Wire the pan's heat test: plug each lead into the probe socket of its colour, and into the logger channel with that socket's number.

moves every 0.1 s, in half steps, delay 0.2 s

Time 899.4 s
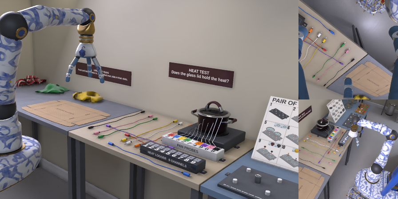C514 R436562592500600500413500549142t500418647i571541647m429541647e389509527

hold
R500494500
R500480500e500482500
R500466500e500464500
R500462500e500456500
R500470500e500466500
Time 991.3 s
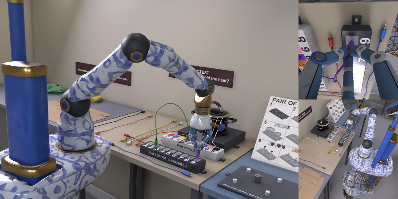C514 R557622557501599511406505467002t500492646i508505646m492505647e492522516

hold
hold
R499502499492500500500e507504504
R497506497484500501500
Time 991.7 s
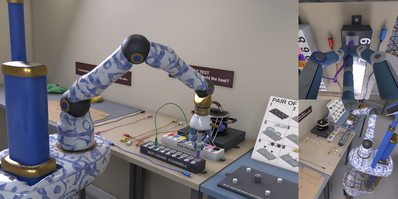C514 R557622557501599511406505467002t500492646i508505646m492505647e492523515

R497512497486500502500e514508512
R499520499489500503500e514510509
R500526497t500499500i501500502m502499499
R500528500i502500503m503498499
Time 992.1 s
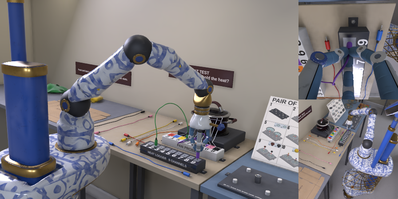C514 R556624556501600501406501467002t500492646i508505645m492505647e494524517

R499530499i503500504m505496498
R499528499t500501500i503501504m506495498
R500516500t500502500i502501503m506494498
R501512499t500504499i500503501m507494498
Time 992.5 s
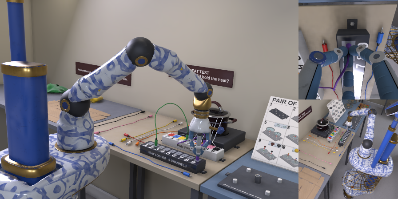C514 R556627556501600500406501467004t500490647i510504647m492505646e495526517

R501504499
R501498499t500503499i496501496m500499500
R501498499t500504498i497501496m500499498
Rt500505497i497500496m501498497
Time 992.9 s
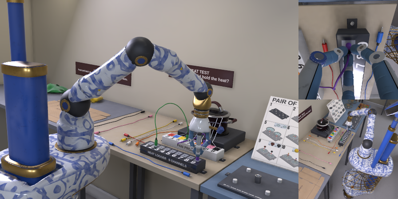C514 R556626556500600500406500467005t500490647i511507650m493505648e495525517

Rt500506496i496498495m502497496
Rt500507496i496495496m504495496
Ri496493498m506494497
R499506499
R499514499
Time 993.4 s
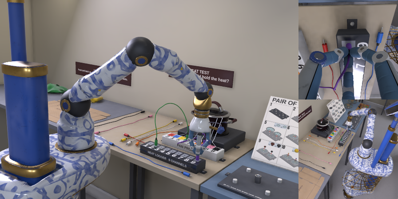C514 R556626556500600500406500467003t500492646i508506645m491505646e495525517

R499520499t500500501i500499503m503499501
R501524499m504500501
R501518499t500501501m505500501
R500512497t500502501i500500503m506500501
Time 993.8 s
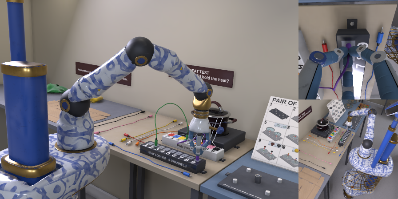C514 R556627556501600500406501467002t500491647i509505646m492504646e495525517

R500504497t500503500m507500500
R500498497t500504499i500501501m508500499
R501498499
Rt500502496i502502497m498501497
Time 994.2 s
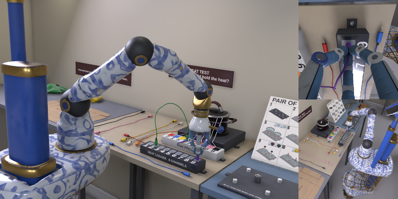C514 R556626556500600500406500467003t500491648i509505649m492504649e495525517

Rt500502495i505503498m493503499
Rt500502493i506504498m490503499
Rt500502497i501501499m495501500
Rt500500501i498499500m502499500
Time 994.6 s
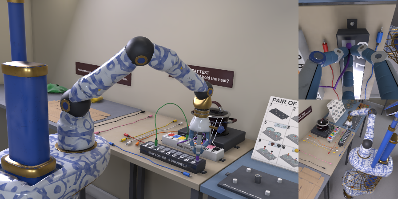C514 R556626556500600500406500467009t500492644i513508647m487507648e495525517

R499498499t500499504i497498501m506498500
R499490499t500498503i499499501m504499500
R500478500t500497502i501500501m501500500
R499456501500504500500t500497500i502501500m499501500
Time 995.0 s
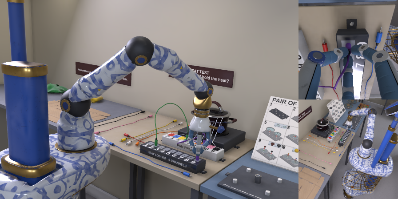C514 R556625556500600500406500467008t500491646i512507648m489506648e495525517

R496436504500510500500t500496500m496502499
R490414512500524500500i501500499m498501499
R482400519501536501500i500500499
R474398528501548501500i499499499m500500499
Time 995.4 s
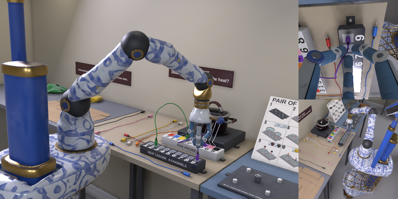C514 R556615556501600500404501472013t500487647i513508648m488507648e491521518

R464406537501556501500
R448432552501558501500
R432460567501558501500e449460542
R420482581500558503500
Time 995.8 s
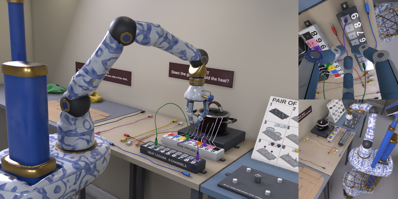C514 R549594563501600501400501508013t500486647i513507647m487507647e481510525

R413494588500560503500
R411500592501560501500
R410502591501558501500
R413508588503558503500
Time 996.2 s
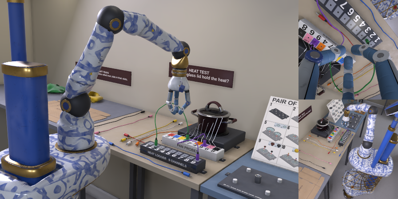C514 R529590583501600501416500554013t500486647i513507647m487507647e466500538

R417518584503558503500
R426542576501560501500
R434566568501560501500
R442588561504560502500
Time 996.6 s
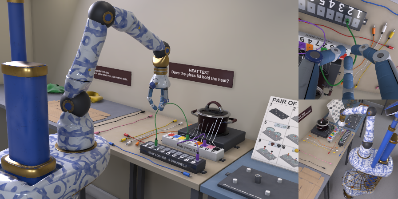C514 R512595600501600502446499584013t500486647i513507647m487507647e460497547

R446600554504558502500
R449602551501558501500
R453600547501558501500
R464590537503554500500
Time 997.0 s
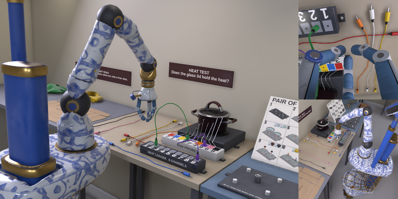C514 R501613611501600503481498598013t500486647i513507647m487507647e466500552

R475574523503546500500
R487550510503534500500e523520530
R494530503501520501500e517512515
R500512500501510501500
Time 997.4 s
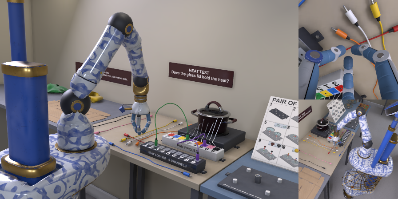C514 R494631618501600503520497598013t500486647i513507647m487507647e476507566

hold
hold
hold
R500500500t500489500i504502500m496502500
Rt500480500
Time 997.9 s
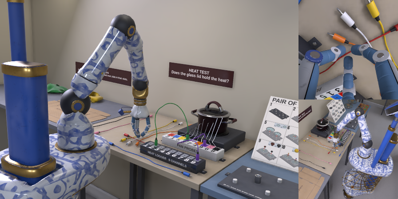C514 R494633618501600504524496597013t500486647i513507647m487507647e477508566

Rt500479500
Rt500476500
Ri501501500
hold
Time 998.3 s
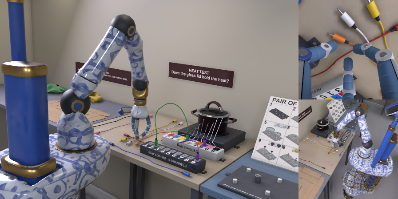C514 R494633618501600504524496597033t500464647i516509647m484509647e477508566

hold
hold
hold
R497512500500498500500
R496526501500496500500
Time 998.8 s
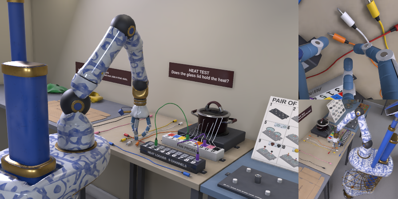C514 R494633618501600504524496597041t500453647i517510647m483509647e477508566

R496534501
R497534500500498500500
R497524500
R499516499
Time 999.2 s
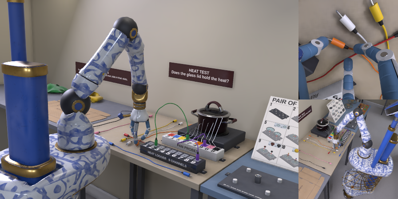C514 R493639618501600504522496597041t500453647i517510647m483509647e479511570

hold
R500502500
hold
Rt500499499
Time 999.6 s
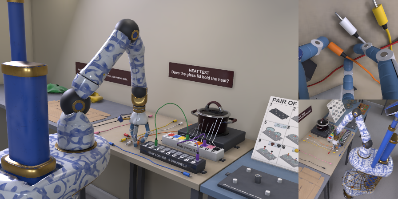C514 R493641618501600503522497598041t500453647i517510647m483509647e480512571

Ri492495500m509495500
Ri490494500m510495500
hold
Rt500501501
Rt500502502
Rt500502503
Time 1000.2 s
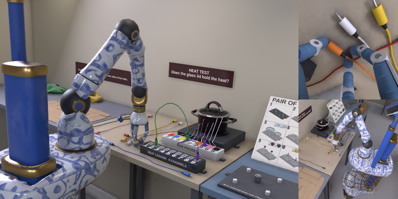C514 R493641618501600503522497598030t500452646i509505647m491505647e480512572

Rt500502503
Rt500502501
Rt500501499
R501504501501498499500t500501497
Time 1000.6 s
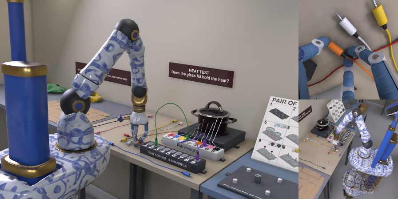C514 R493641618501600503522497597027t500454648i507504647m493505647e480512571

Rt500500495
Rt500499495
hold
Rt500499501
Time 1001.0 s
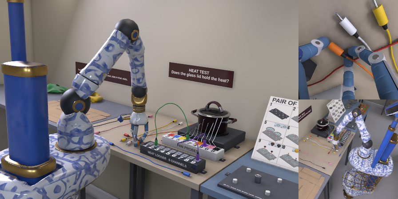C514 R493642618501600503521497598026t500454645i507504647m493505647e480512572

Rt500500503
R500498500493500501500
R501496504474500505500t500501503
R503492509453500511500
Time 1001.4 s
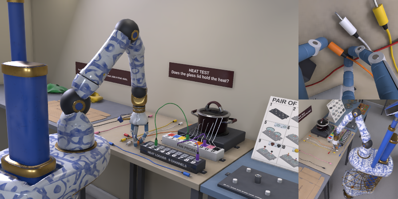C514 R493642618501600503521496598027t500453644i507504647m493505647e480512572

R504492510437500515500t500500501
R503492511427500516500
R503492511423500515500
R503494511425500516500
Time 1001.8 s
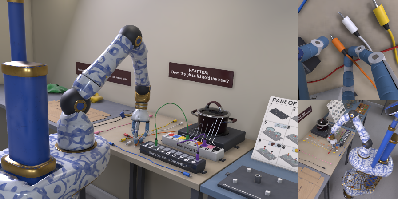C514 R493640619494596474521527594027t500454647i507504647m493505647e484520581

R503496509433500514500
R500500506447498511500
R499500501470498506500
hold
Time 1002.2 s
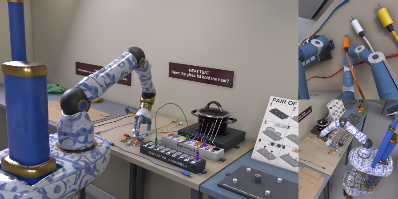C514 R493638620484569430515572568027t500453647i507504647m493505647e486543602

R501500499499500499500
hold
hold
hold
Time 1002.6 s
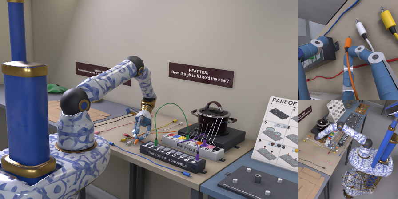C514 R493638619483559421512581558027t500453647i507504647m493505647e485551607

Rt500518500
Rt500518503
Rt500518503
Rt500520500
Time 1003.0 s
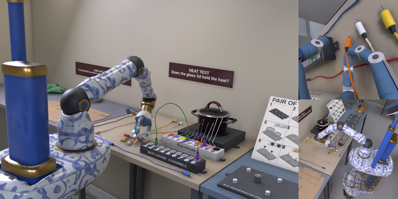C514 R493638620483559421513581558025t500456647i507504647m493505647e485551607

Rt500520497
hold
hold
hold
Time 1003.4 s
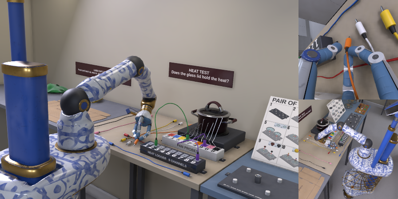C514 R493638620483559421513581558005t500485648i507504647m493505647e485551607

Rt500503499i499500499m501499499
Rt500505499m501498499
Rt500506499i499500498m501497499
Rt500506498m501496499
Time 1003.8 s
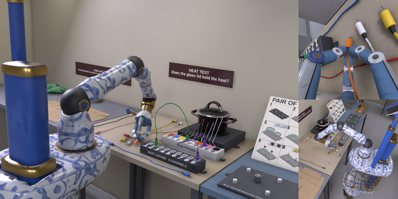C514 R493638620483559421513581558003t500489647i507504647m493505647e485551607

Ri498498498m501495498
R500498500t500504497m502494498
R500492500t500503497i497497500m502493498e504496493
R500482500t500502496
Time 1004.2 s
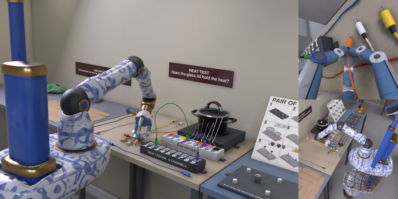C514 R493638620483559421513581558002t500491647i507505646m493505647e485551607

R497466497504500499500
R494448494507500499500
R485428487511500497500t500502501i501502500m501502500
R474412481514500498500t500504502i501503500m501504500
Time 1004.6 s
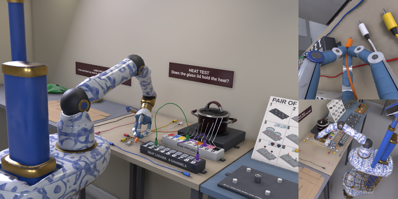C514 R493634620483560422513580559002t500489646i506503647m492502647e486548605

R464400474518500496500t500505502i502504500m502506500
R457394469520500498500t500505502m503504499
R454392466520500498500t500502500i500499500m502499499
R451396463520500498500t500498498m500497499e440404411
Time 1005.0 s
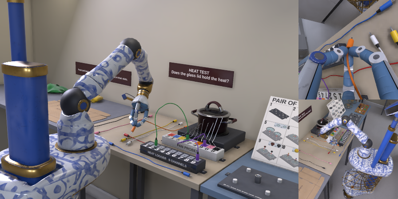C514 R488617616485569429514573567003t500491648i508506647m492506647e481528595

R453408462521502496500t500495496m500496499
R460426464520502495500t500490496i497497499
R491452476518500496500t500498499
R530478491520500498500t500501501i499499500
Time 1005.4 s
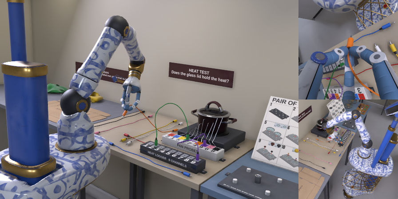C514 R477594608488581443517559579003t500490646i508505647m493506647e463503572

R572504509520500498500
R597520518521500496500t500504501
R608524519521498496500t500505501
R610522509523498495500t500506501
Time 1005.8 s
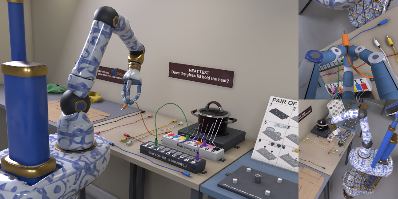C514 R486591607490589455518546587004t500488646i507504647m492505647e464502567

R606516487521500494500t500506500i499499498
R601510465521500494500t500504499i498498498
R594506442524500494500t500500499i498498499
R583502424524498494500t500498499
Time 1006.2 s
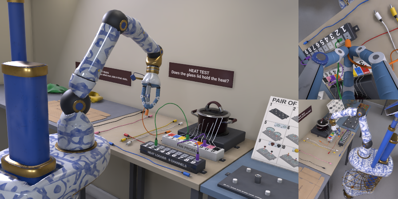C514 R509595607492595469519532593002t500493648i508505647m493505647e470504564

R566506413521498494500t500498499
R548518414521500494500i499499499
R529540423521500494500t500499499
R514562437520500495500e500496462
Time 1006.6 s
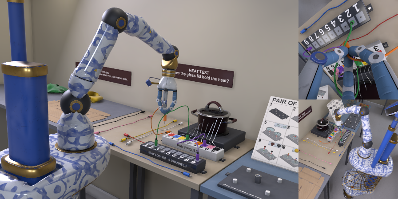C514 R525597592496599486519515597002t500491647i508504647m492505647e468501554

R505572456520500495500
R502574473520500495500
R499560484520498495500
R499546493517498495500
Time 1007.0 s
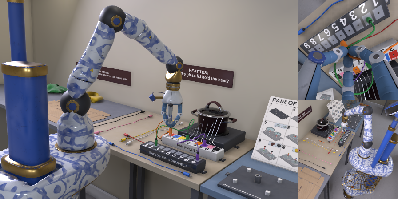C514 R528610580500600501519499598003t500490646i508504647m492504647e470501548

R499528496513500496500
R499516499509500497500
R500506500504500499500
R500502500
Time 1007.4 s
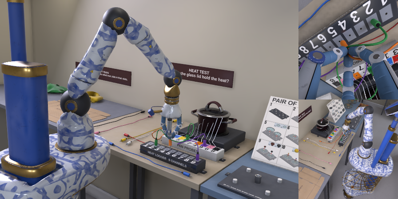C514 R529619579502599511518488598003t500490646i508504647m492504647e472502545

hold
hold
R494498503510500502500
R490498507518500505500
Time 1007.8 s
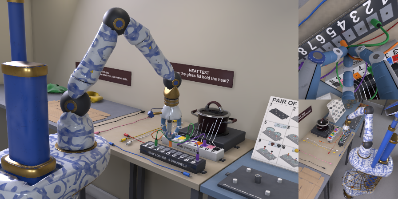C514 R529620579503599513518486597003t500490646i508504647m492504647e473502544

R488498508521500505500
R488498508521500505500
hold
hold
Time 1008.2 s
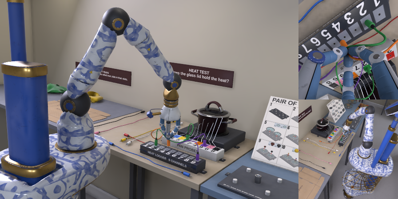C514 R527619580501597523518477596003t500490646i508504647m492504647e473503540

hold
hold
hold
R499504501
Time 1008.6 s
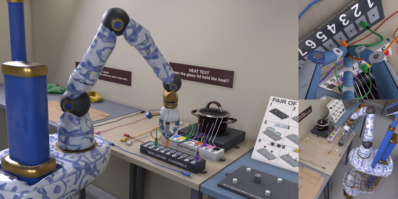C514 R526619581499596529519472594003t500490646i508504647m492504647e473503538

R499510501
R500512500
R500510500
hold
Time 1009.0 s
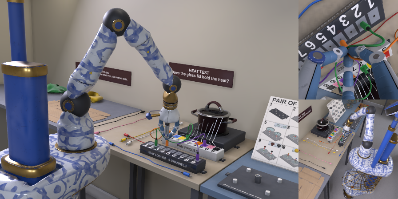C514 R526621581499596529519472594003t500490646i508504647m492504647e474503538

hold
hold
R500502500489500500500
R501502501477500499500
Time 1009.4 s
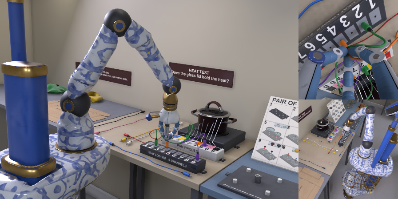C514 R526621581499596529519472594003t500490646i508504647m492504646e474504538

R500502503467500501500
R501504501463500499500
R501510501470500498500m501499500
R500518500482500498500m502499501
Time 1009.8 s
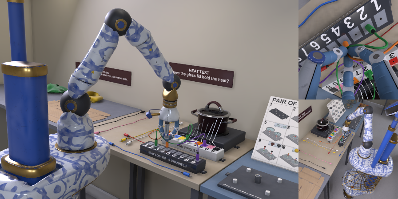C514 R526622581500600508519492598002t500490646i508504647m493504646e474503547

R500524500i498501500
R500528500i497501500
R500528500t500501500i496501500m504497498
R499526501t500502501i495499500m505496497
